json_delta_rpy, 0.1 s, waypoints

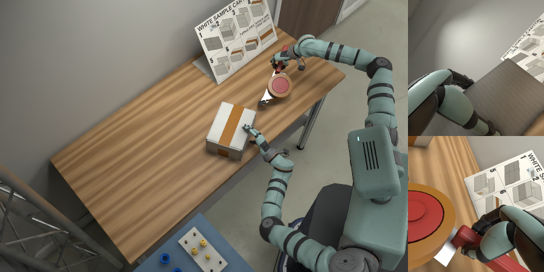R 512 -598 101, 1 -11 -99, 100 5 1, 16, tips 13 23 105, 18 52 105, 4 52 104. L 535 -233 66, 81 -38 -45, -41 19 -89, 78, tips 13 6 105, 18 -85 106, 4 -85 105. Base. Camera 387 535 1419, 21 -45 -87, -93 -36 -4

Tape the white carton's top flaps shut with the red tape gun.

{"right": {"position": {"x": 17.5, "y": 4.8, "z": 13.0}, "rotation": {"roll": -4.2, "pitch": 0.1, "yaw": 5.7}, "grip": 0.02, "thumb": {"thumb_x": 2.9, "thumb_y": 26.4, "thumb_z": -10.3}, "index": {"index_x": -1.5, "index_y": -15.2, "index_z": -5.7}, "middle": {"middle_x": 0.0, "middle_y": -7.0, "middle_z": -3.0}}, "left": {"position": {"x": 1.4, "y": 0.3, "z": -5.3}, "rotation": {"roll": 0.3, "pitch": 0.8, "yaw": 0.0}, "grip": 0.78, "thumb": {"thumb_x": 0.0, "thumb_y": 0.0, "thumb_z": -0.6}, "index": {"index_x": 0.2, "index_y": 10.9, "index_z": 2.3}, "middle": {"middle_x": -0.3, "middle_y": 10.2, "middle_z": 0.0}}, "base": {"forward": 0.0, "left": 0.2, "turn_left": 0.0}}
